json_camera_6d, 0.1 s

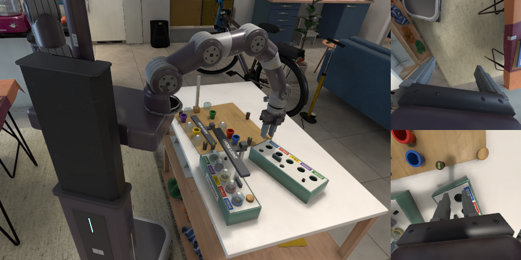R 322 19 1187, -8 80 59, 93 -15 34, 29. L -686 -322 1245, -6 81 58, -97 -18 14, 94. Base. Camera 803, 6 -81 -58
{"right": {"position": [0.322, 0.019, 1.187], "rotation": [-0.359, -0.577, 0.734, 0.930, -0.149, 0.337], "gripper": 0.029}, "left": {"position": [-0.686, -0.322, 1.245], "rotation": [-0.215, 0.557, -0.802, -0.975, -0.176, 0.139], "gripper": 0.094}, "base": [0.000, 0.000, 0.000]}

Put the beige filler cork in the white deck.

{"right": {"position": [0.339, -0.010, 1.233], "rotation": [-0.217, -0.687, 0.693, 0.971, -0.081, 0.224], "gripper": 0.029}, "left": {"position": [-0.686, -0.322, 1.245], "rotation": [-0.215, 0.558, -0.801, -0.975, -0.175, 0.139], "gripper": 0.094}, "base": [0.000, 0.000, 0.000]}
